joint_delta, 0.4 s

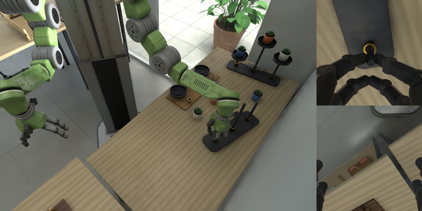R joints 9 -39 74 81 113 156 14, 387 -246 241, 0 0 -100, 0 100 0, 126, tips 18 -74 147, 18 74 147, -18 74 147, -18 -74 147. L joints 35 9 32 51 144 111 -66, 466 464 88, 0 0 -100, 100 8 0, 7, tips 18 13 147, 18 -10 146, -18 -5 145, -18 6 145. Torso joints 834. Base. Camera 879 108 930, -60 13 -79, 23 97 -2

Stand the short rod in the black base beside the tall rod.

L500504489497508484508493t500490495i500517492m500512494r500488494
